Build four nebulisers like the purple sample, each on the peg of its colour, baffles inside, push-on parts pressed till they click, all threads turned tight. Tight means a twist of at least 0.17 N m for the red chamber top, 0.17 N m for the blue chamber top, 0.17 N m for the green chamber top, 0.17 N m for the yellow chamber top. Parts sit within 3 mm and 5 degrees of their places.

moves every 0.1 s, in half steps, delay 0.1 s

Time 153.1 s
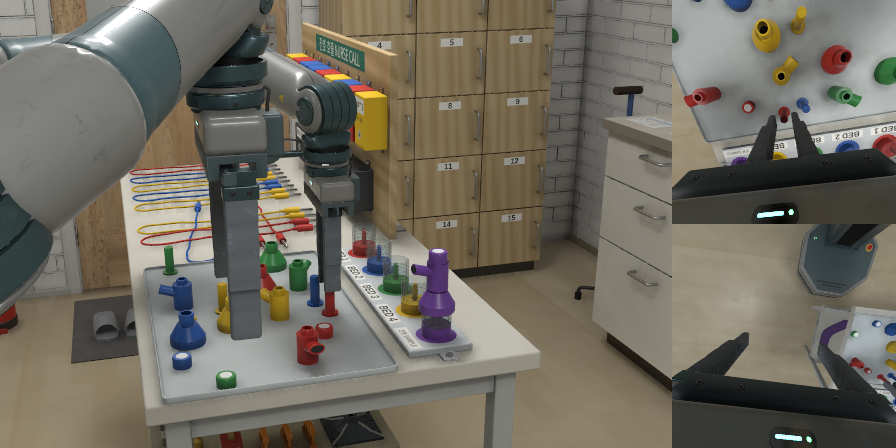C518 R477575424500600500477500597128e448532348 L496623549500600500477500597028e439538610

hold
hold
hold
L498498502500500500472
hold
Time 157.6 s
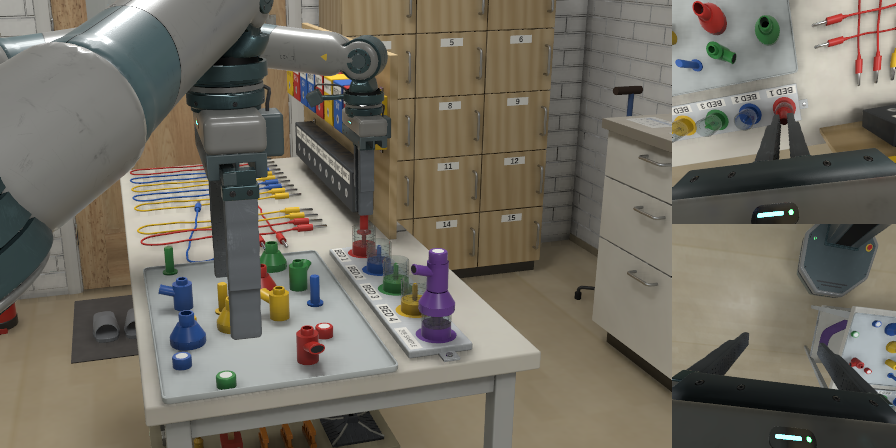C518 R477575424500600500477500597128e448531348 L511614610500600500477500597014e427538623

L498522500
hold
L498504500
hold
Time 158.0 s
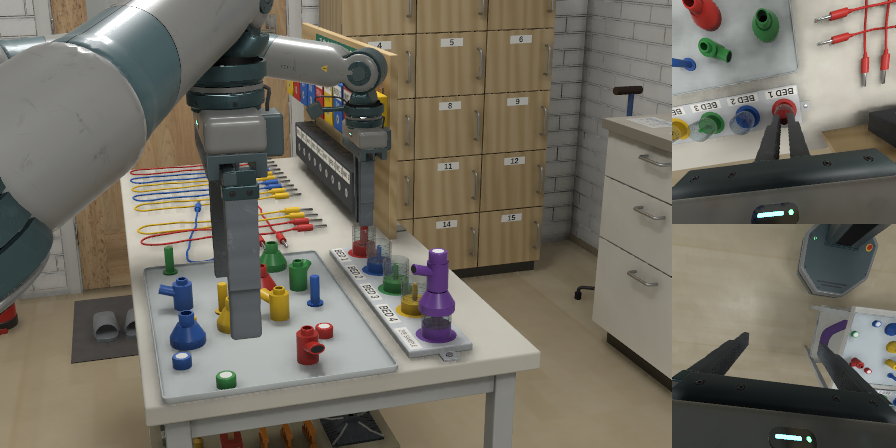C518 R477575424500600500477500597128e448532348 L511618610500600500477500597014e427541623

hold
L498500500500500500510
hold
hold
hold
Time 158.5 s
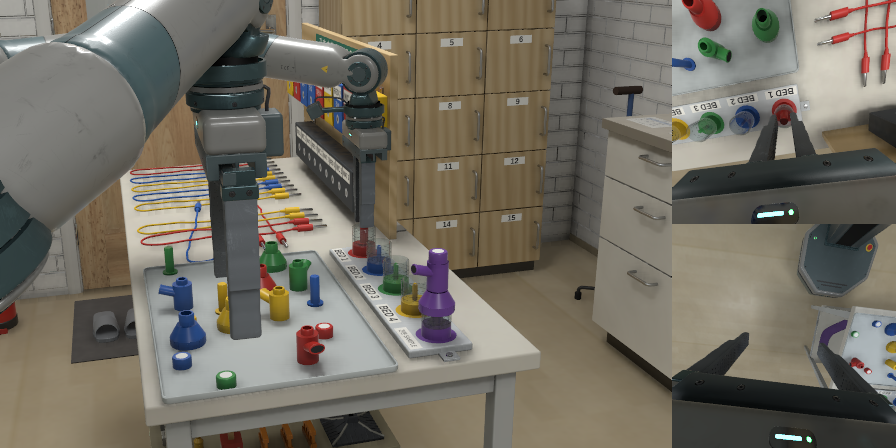C518 R477575424500600500477500597128e448532348 L511619610500600500477500597024e427541623

L498490500
L498478500
L495464493500500500505
L490454481
